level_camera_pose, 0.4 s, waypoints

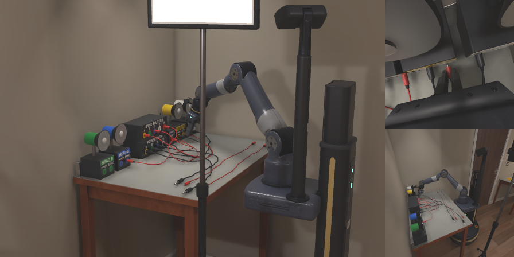R -22 726 2762, -34 93 17, 45 0 89, 11. Base. Camera 1563, 0 25 97, 100 0 0
R494681941466593517545500589011 B500500500

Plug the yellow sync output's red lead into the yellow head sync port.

R491681943466593517545500589000
